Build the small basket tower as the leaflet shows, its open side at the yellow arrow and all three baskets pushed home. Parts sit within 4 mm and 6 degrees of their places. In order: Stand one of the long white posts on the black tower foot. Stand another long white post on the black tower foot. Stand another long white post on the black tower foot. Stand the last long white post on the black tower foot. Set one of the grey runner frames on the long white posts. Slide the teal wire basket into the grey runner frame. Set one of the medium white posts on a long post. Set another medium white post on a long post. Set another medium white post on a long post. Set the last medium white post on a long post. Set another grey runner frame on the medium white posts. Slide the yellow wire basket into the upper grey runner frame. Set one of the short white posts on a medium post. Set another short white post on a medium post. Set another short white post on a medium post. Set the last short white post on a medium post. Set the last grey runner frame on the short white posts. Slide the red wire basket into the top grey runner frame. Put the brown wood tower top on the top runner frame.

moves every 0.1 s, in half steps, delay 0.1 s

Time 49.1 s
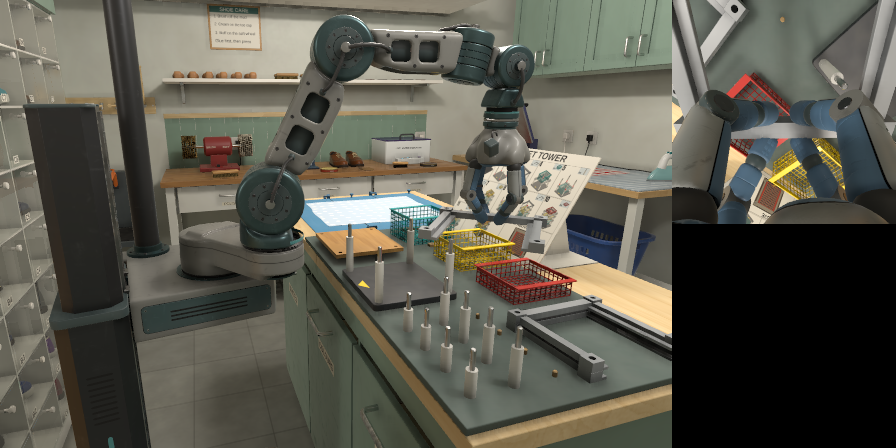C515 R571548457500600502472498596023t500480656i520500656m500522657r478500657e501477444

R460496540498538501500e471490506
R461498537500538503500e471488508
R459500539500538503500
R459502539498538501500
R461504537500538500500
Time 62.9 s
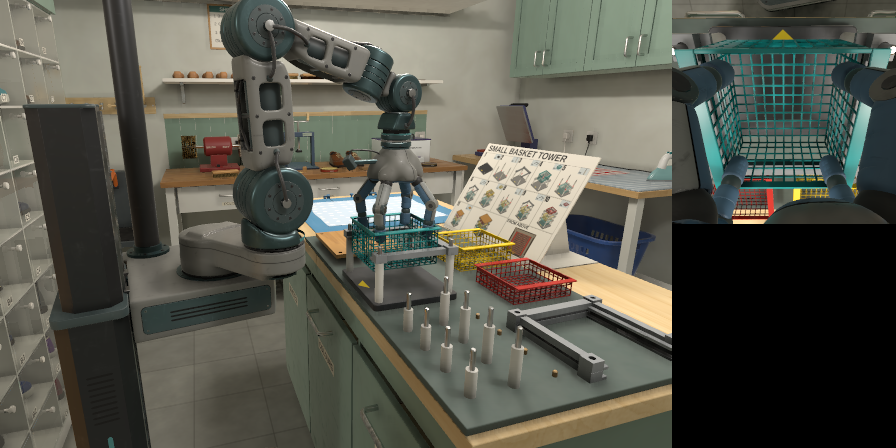C515 R528559473500600500547500588119t500430658i567500658m500568658r431500658e469469440

R498526501
R497520500
R500516500
R502512499t500462488
R503508500
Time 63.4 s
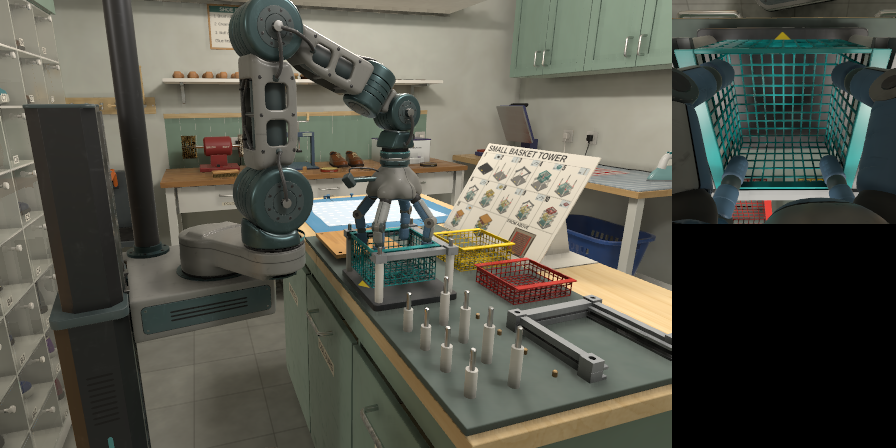C515 R528567473500600500547500588119t500430658i567500658m500568658r431500658e472469441

R504506502
R507502502
R505500503
R504500502500500500500
hold
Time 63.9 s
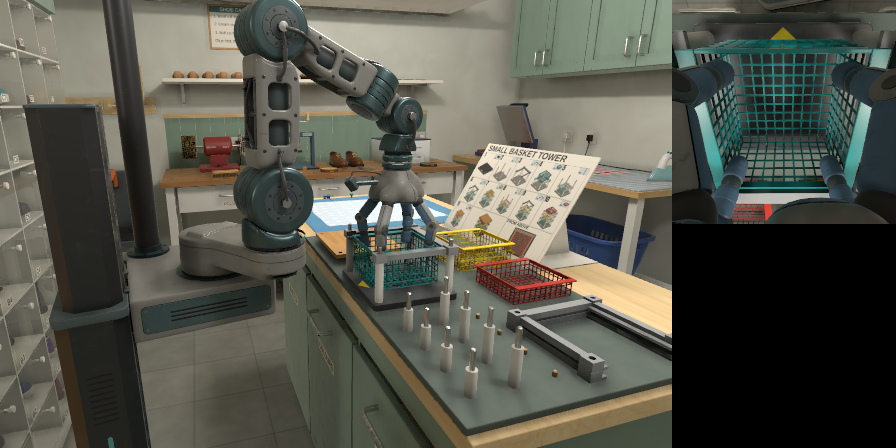C515 R529568473500600500547500588119t500430658i567500658m500568658r431500658e473469442

R500500500
hold
Rt500499499i503500499m500503499r497500499
R500498500t500506499i493500499m500494499r506500499
Rt500508499i491500499m500491499r509500499
Rt500510500i489500500m500489500r511500500
R500490500t500512500i488500500m500488500r512500500
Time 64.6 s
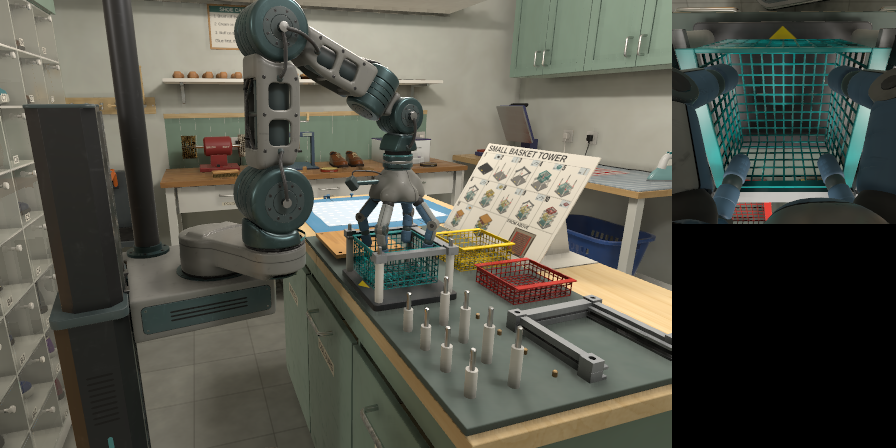C515 R529568474500600500547500588107t500436657i562500657m500563657r437500657e473469442

R500474500t500512500i488500500m500488500r512500500
R499456498t500512500i488500500m500488500r512500500
R499438496t500512500i488500500m500488500r512500500
R509438477t500512500i488500500m500488500r512500500
R524456444t500513500i488500500m500488500r512500500
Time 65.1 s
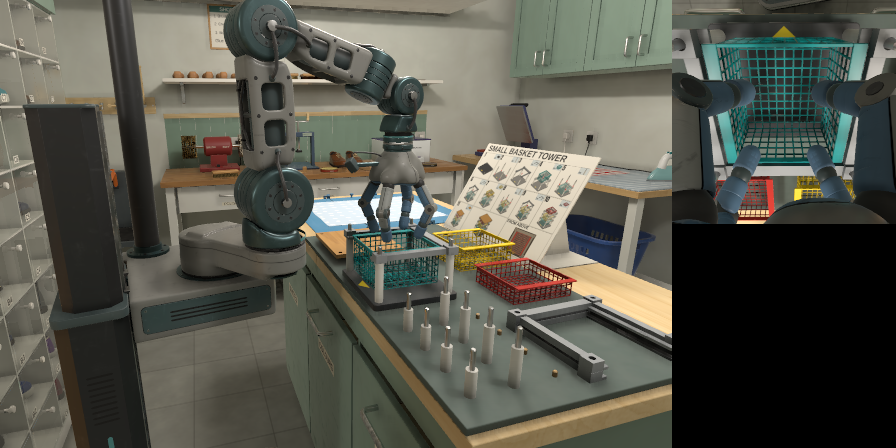C515 R529557473500600500547499588072t500455658i545500658m500546658r454500658e469469440

R535478417t500513500i488500500m500488500r512500500
R538494404t500505500i496500500m500495500r505500500
R537506406t500508497i487500496m500487496r513500496
R535514410t500503500i496500500m500495500r505500500
R533518417t500506498i491500497m500491497r509500497
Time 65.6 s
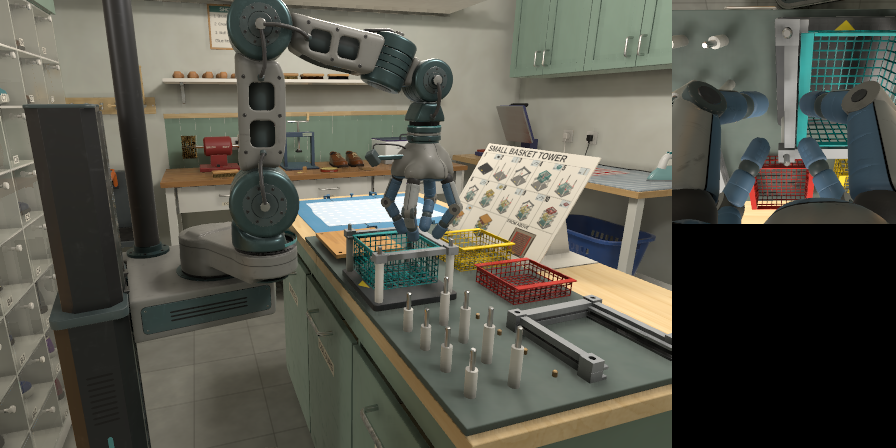C515 R538554450500600501547500588042t500469656i530500656m500531656r469500656e470469438

R530522426t500512496i484500494m500484494r516500494
R525524439t500502499i497500499m500497499r503500499
R520524452t500505498i492500497m500492497r508500497e523506484
R515522467t500493504i510500505m500510505r491500505e519506485
R508522481t500494503i509500504m500509504r492500504
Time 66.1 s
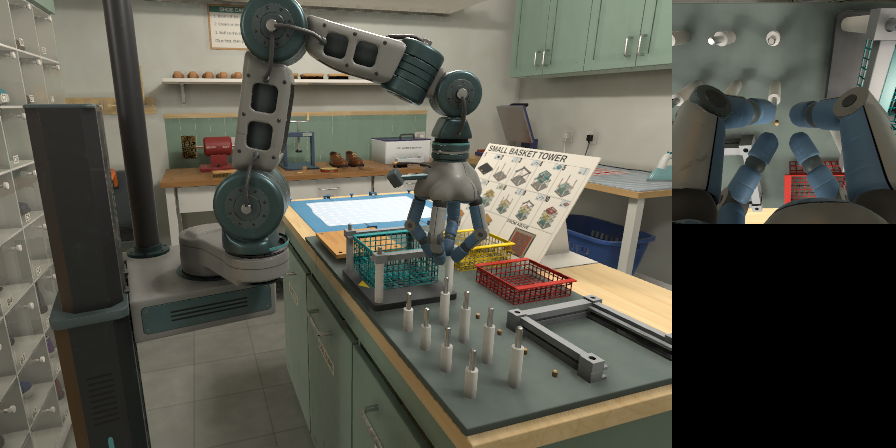C515 R545560433499600501547500588024t500477654i520500653m500520653r479500653e477470434

R504516492499498498500
hold
hold
R500500500
hold
R500512500t500505500i495500500m500495500r505500500
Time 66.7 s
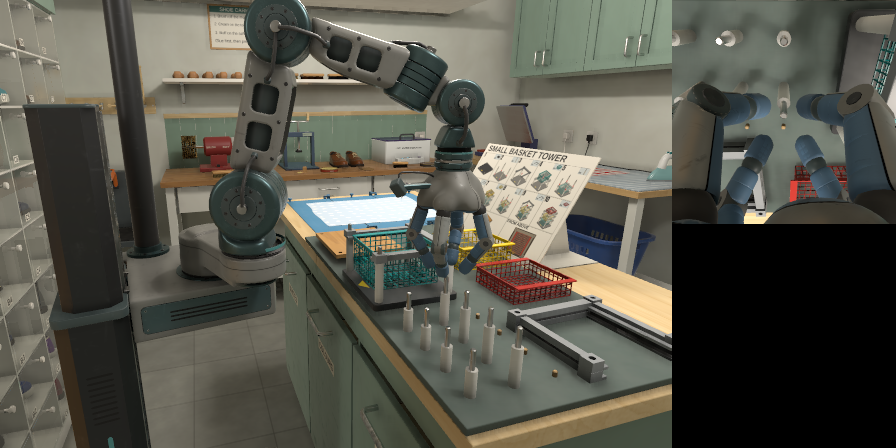C515 R546562431500600500546500589040t500470658i529500657m500529657r471500657e479471433

R500536500
R500554500t500505500m500495500r505500500
R500560500t500505500i495500500m500495500r505500500
R500552500t500505500i495500500m500495500r505500500
R500540500t500505500i495500500m500495500r505500500
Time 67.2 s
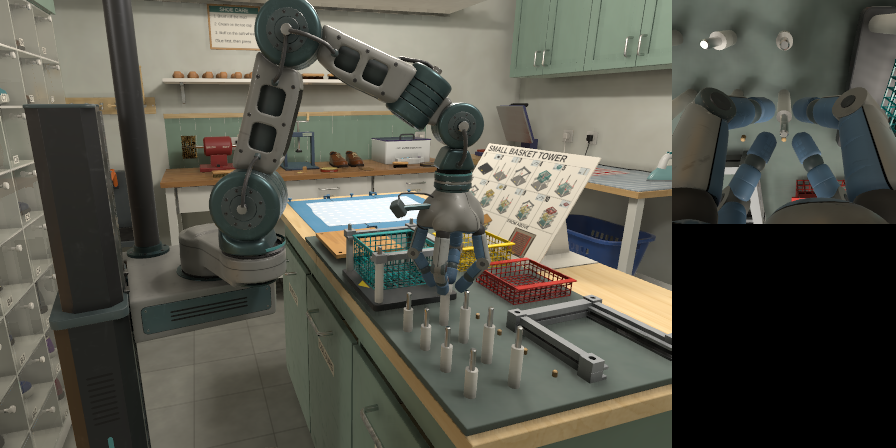C515 R546572431500600500546500589029t500476658i524500657m500524657r476500657e483472433

R500524500t500505500i495500500m500495500r505500500
R500510500t500505500i495500500m500495500r505500500
Rt500505500i495500500m500495500r505500500
Rt500505500i495500500m500495500r505500500
Rt500501500i499500500m500499500r503500500
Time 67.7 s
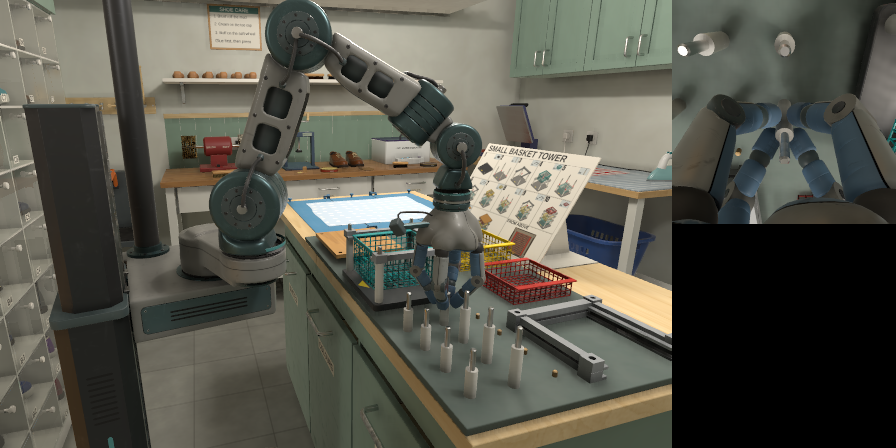C515 R546578431500600500546500589014t500484658i517500658m500517658r484500658e486473433

R500492500t500505497i492500496m500492496r508500496
R500480500t500511494i484500491m500484491r516500491
R498464501t500514492i479500487m500478487r521500487
R498448501m500479488
R499432511m500480488
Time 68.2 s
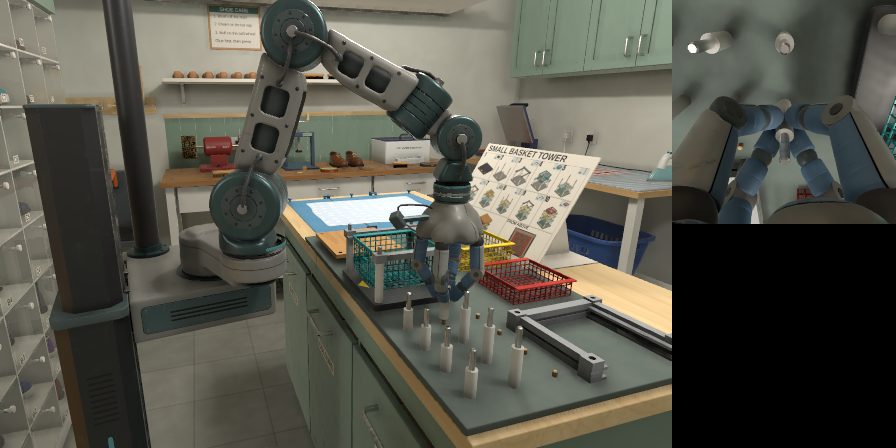C515 R546574431500600500546500589010t500486657i515500657m500515657r486500657e483472433

R500418528
R498414551
R495422573
R494436590
R494448600
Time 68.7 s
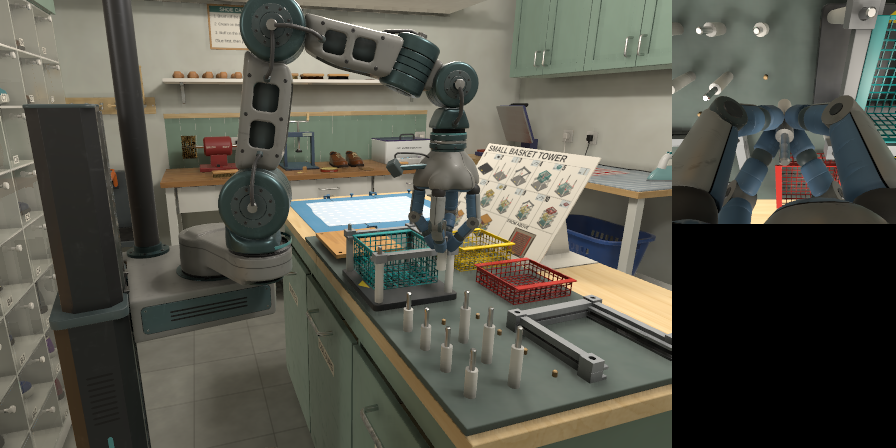C515 R545554441501600500546500589010t500486657i515500657m500515657r486500657e475470436

R494460606
R493470609
R493478612
R493484612e524502529
R494490606
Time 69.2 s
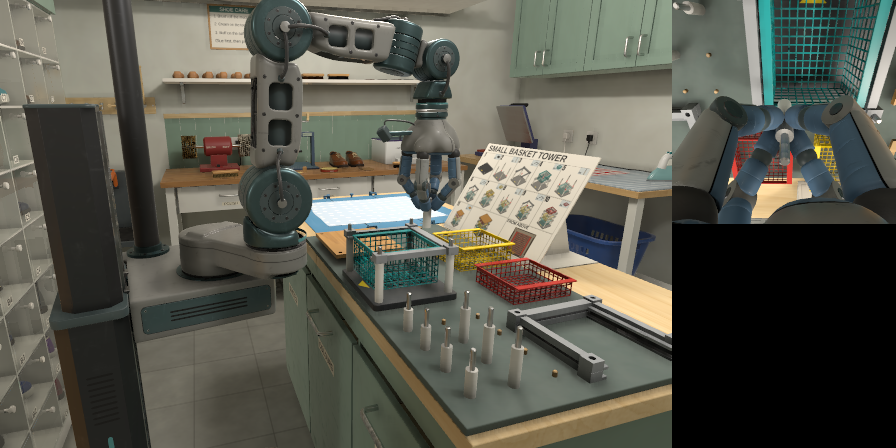C515 R544543470500600500546500589010t500486657i515500657m500515657r486500657e476469444

R494496598
R496500586
R496504571
R496506552
R498510535
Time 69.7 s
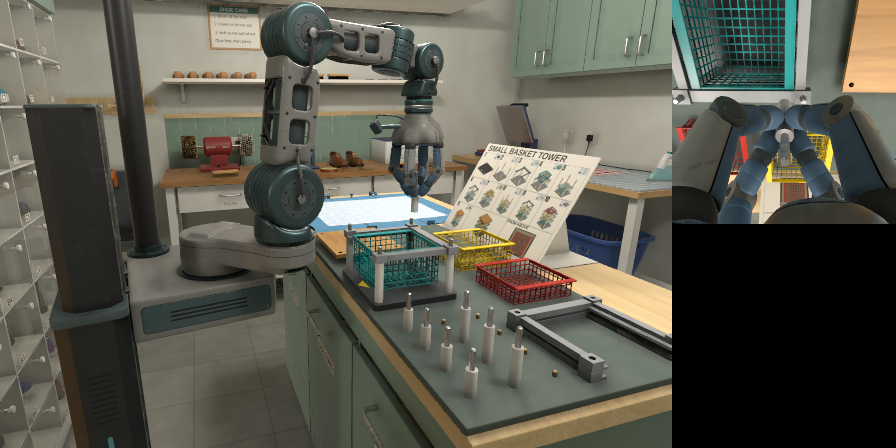C515 R542542494500600499546500589010t500486657i515500657m500515657r486500657e483470454

R499508521
hold
R498500501502500499500
hold
hold
